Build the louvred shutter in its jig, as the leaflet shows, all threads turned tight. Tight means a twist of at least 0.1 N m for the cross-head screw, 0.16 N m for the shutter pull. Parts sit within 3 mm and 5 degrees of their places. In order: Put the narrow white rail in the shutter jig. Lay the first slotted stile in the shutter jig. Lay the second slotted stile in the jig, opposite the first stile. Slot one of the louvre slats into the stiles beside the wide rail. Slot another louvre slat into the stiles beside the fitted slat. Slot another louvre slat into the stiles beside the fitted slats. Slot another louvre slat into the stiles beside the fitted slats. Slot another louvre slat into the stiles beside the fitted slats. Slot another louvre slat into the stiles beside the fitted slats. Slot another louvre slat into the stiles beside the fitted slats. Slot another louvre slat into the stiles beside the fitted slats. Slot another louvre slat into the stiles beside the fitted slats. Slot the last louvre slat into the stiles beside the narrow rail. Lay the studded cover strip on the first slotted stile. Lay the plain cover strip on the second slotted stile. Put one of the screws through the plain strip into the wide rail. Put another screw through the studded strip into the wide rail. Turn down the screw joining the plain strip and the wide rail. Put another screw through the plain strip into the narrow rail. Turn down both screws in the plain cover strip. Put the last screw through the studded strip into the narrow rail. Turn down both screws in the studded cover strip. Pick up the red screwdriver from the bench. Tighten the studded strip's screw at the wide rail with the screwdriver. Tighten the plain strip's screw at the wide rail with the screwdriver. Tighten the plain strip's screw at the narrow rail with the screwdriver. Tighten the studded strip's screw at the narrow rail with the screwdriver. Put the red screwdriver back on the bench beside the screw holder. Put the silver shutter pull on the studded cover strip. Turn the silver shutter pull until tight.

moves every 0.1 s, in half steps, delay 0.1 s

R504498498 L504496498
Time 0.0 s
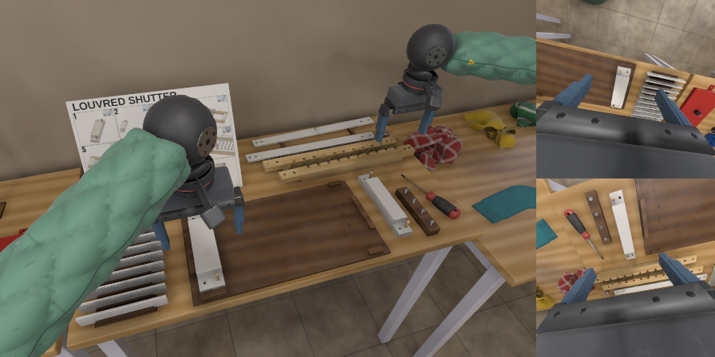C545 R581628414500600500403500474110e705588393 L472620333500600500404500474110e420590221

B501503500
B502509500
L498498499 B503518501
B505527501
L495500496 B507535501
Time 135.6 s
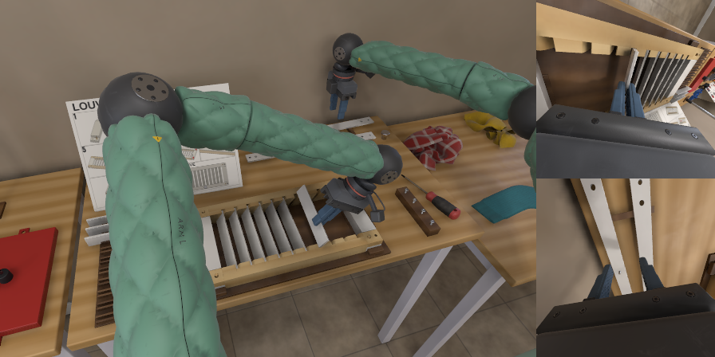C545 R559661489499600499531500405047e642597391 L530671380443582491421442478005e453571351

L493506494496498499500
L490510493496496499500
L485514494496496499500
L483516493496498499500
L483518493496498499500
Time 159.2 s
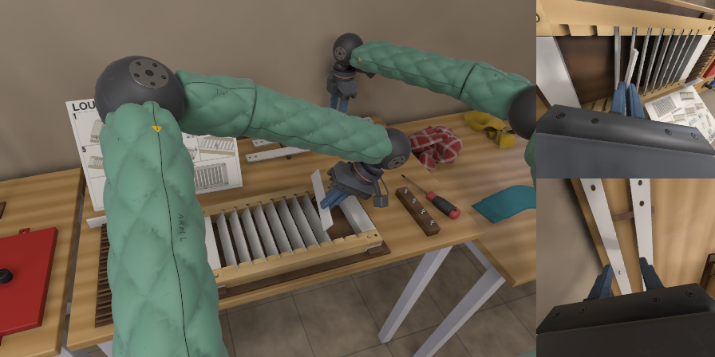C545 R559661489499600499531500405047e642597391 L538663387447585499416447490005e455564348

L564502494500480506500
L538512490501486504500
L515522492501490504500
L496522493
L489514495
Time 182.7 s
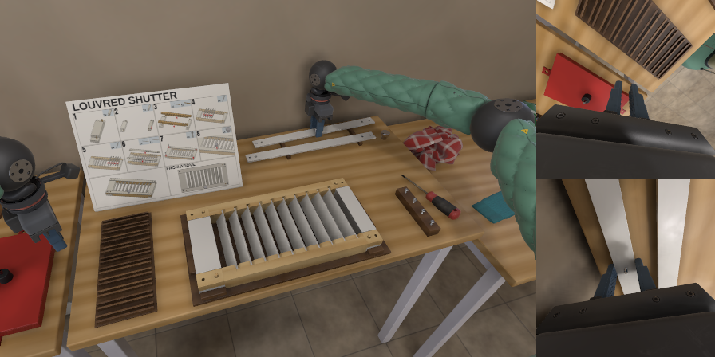C545 R543681490500600500531500405033e628607395 L393648350500600500562500422014e357591227

R506420479e499470498
R514436446e531474493
R524468411
R526492395
R526498391
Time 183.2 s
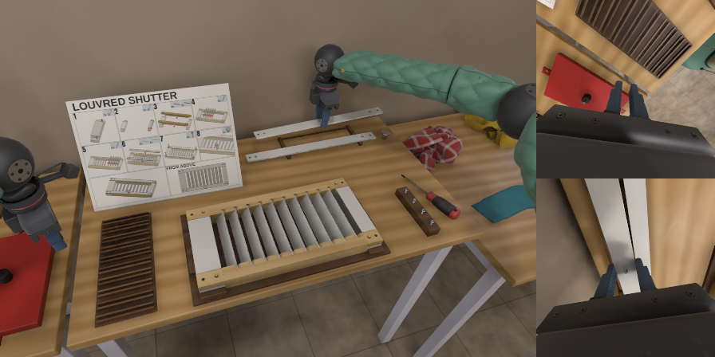C545 R546666479500600501531501405033e640597392 L393648350500600500562500422014e357591228

R523502386498496499500
R519500387498490499500
R509500390498476499500
R502500388498462499500e533502487
R491500397498448499500e517498492
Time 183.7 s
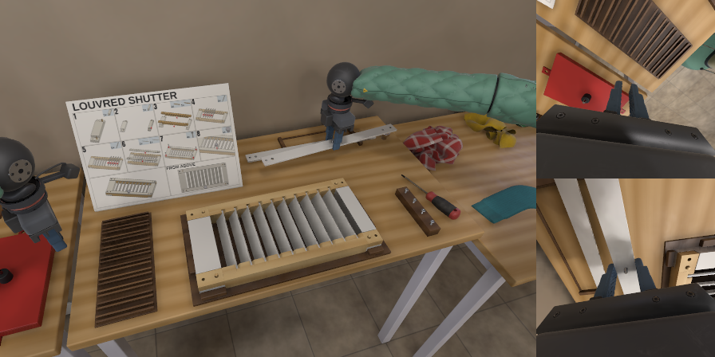C545 R550666447500600501542501409033e662595384 L393648350500600500563500422014e357591227

R483500408498440501500
R479500421498436501500
R477500431498434499500
R474500434500434500500
R473500436500436500500e481502509
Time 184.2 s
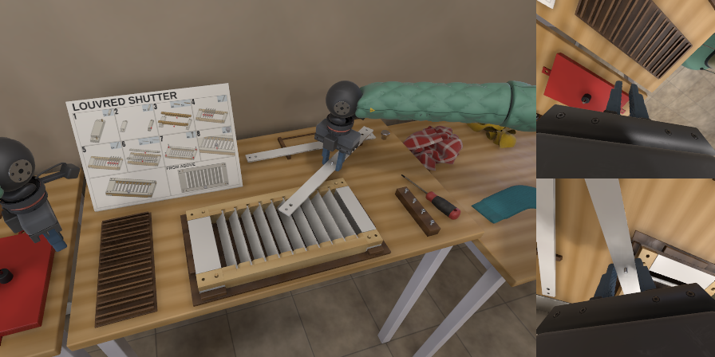C545 R545666425500600500585500447033e663595383 L393648350500600500562500422014e357591228

R476500439500438500500
R475498436499436502500
R475498436498436501500
R475498436498436499500
R475498436500436500500e474500511
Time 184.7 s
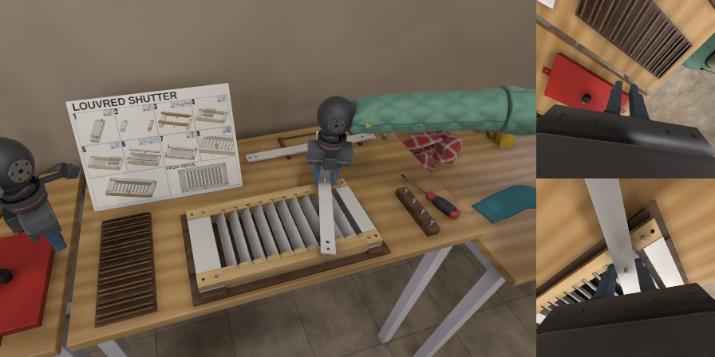C545 R537667409500600500600500504033e660596385 L393648350500600500562500422014e357591228

R474498438500436500500
R475498436500436500500
R475498436499436502500
R474500438499436502500
R475500436500436500500e463502514
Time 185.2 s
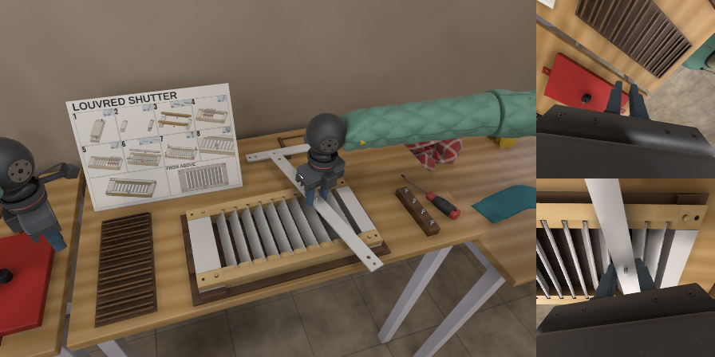C545 R531667394500600500584500554033e656596386 L393648350500600500562500422014e357591228

R476498439500436500500e461500513
R475496436500436500500e461502513
R475498436498436499500e463504514
R474498438498436499500
R476498441499440502500
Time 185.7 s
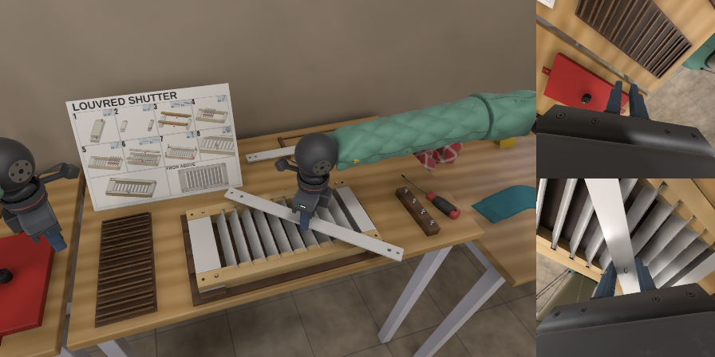C545 R523668377500600500538500592033e648595389 L393648350500600500562500422014e357591228

R479498444499442502500
R480498446500446500500
R482500453500454500500e457504510
R486504463498464499500e466504509
R490508470498472499500
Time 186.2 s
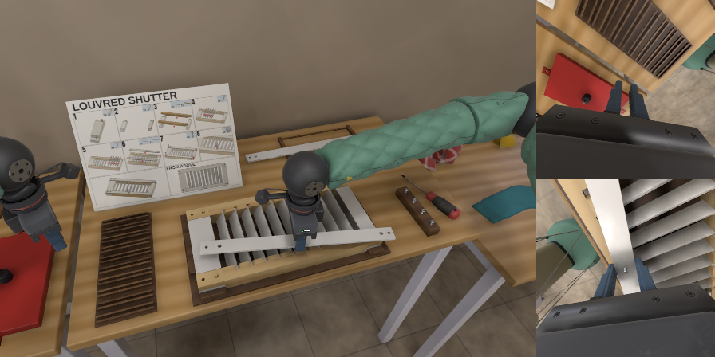C545 R516668362500600500484500599033e637596392 L393648350500600500562500422014e357591228

R495516482499482502500
R498518491
R503512497500498500500
hold
hold
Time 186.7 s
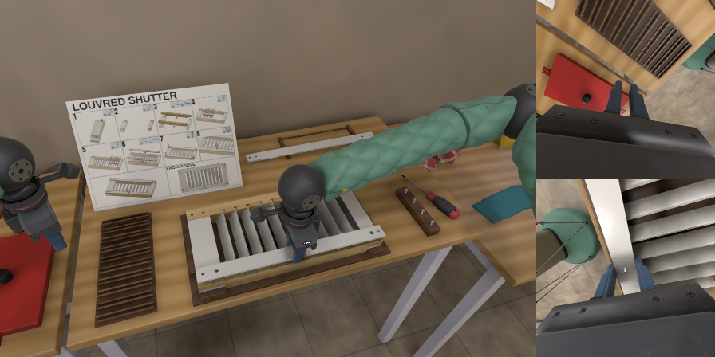C545 R515672359500600500473500596033e635598393 L393648350500600500562500422014e357591228

hold
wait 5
R502498501
hold
hold
hold
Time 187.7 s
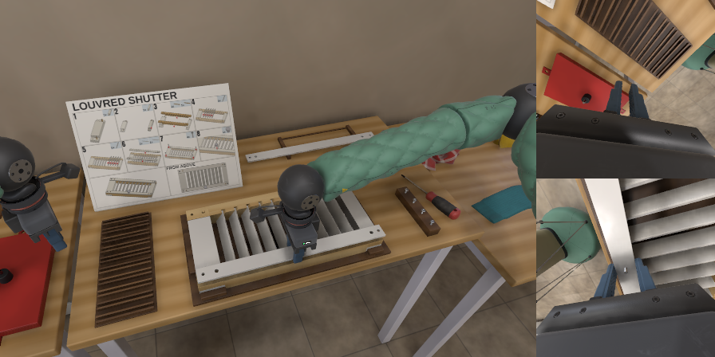C545 R515672359500600500473500596033e635598393 L393648350500600500562500422014e357591228

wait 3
R501504498
R501508496
R501512496
R502512499
hold
R502502499
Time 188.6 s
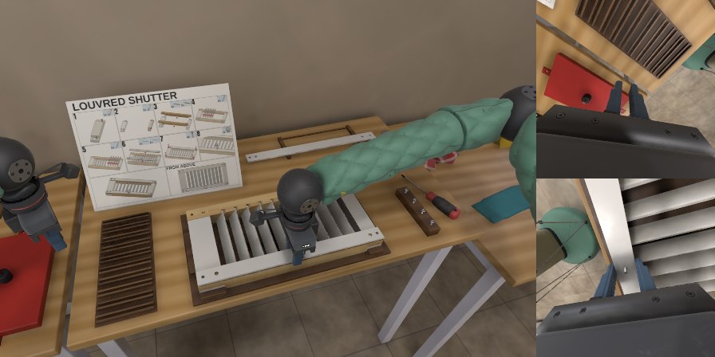C545 R515675359500600500473500596033e635600393 L393648350500600500562500422014e357591228

hold
hold
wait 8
R502500499502500501514
R502502499
hold
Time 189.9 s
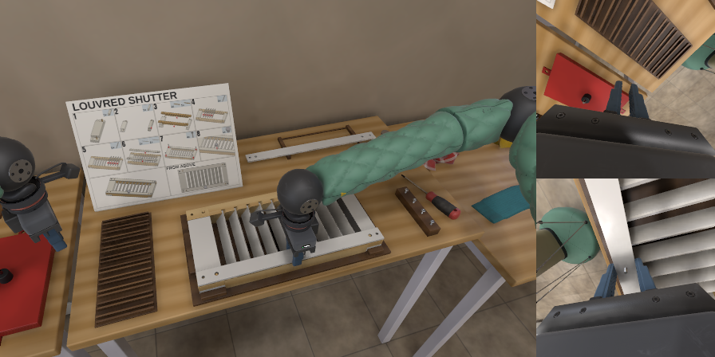C545 R515675359500600500473500596033e635600393 L393648350500600500562500422014e357591228

hold
hold
R502482499
R502462499
R504442507500506500500
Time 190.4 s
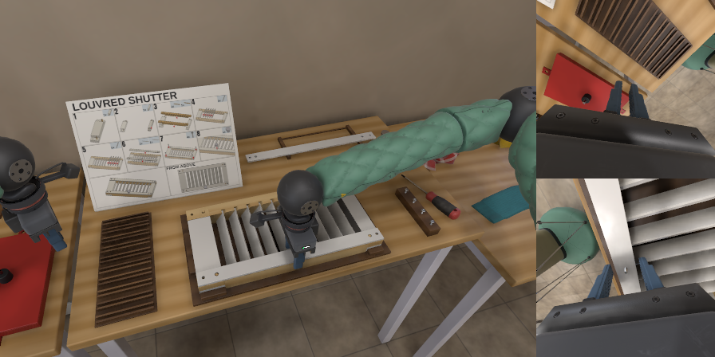C545 R515674359500600500473500596047e635600393 L393648350500600500562500422014e357591228

R507434519500516500500e512464493
R510446536500530500500
R514472552500544500500
R517494563500552500500
R516500567500556500500
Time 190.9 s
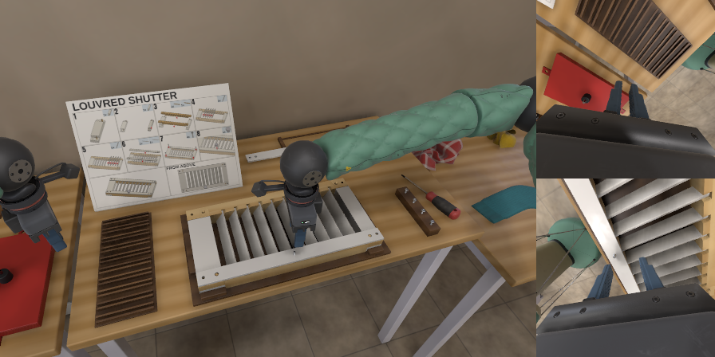C545 R517662366500600500494500600047e640592391 L393648349500600500562500422014e357591228

R516500565500556500500
R517500563502554501500e516500496
R516500565502554501500
R515500563500552500500
R516502565500554500500
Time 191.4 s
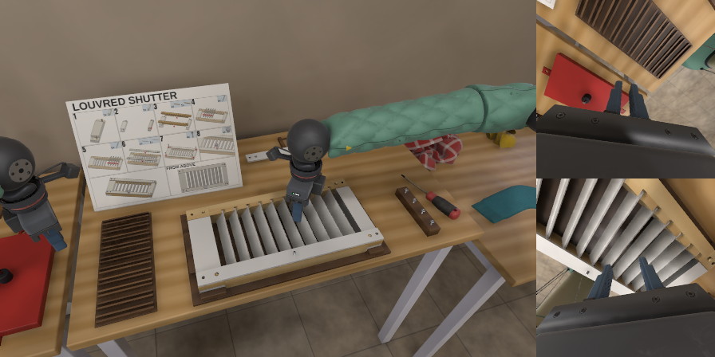C545 R520662385500600500543500590047e646592390 L393648350500600500562500422014e357591228

R516500567502554501500
R516500565502554501500
R517500563500552500500e496500501
R516500565500554500500
R514498565502554501500
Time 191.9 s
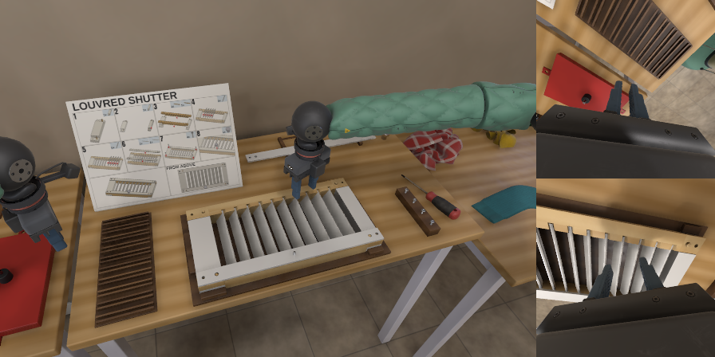C545 R524663402500600499581500558047e649593389 L393648350500600500562500422014e357591228

R516500565502554501500
R517500563500554500500
R519500564500554500500
R516500565500554500500
R516500565502554501500e479498506
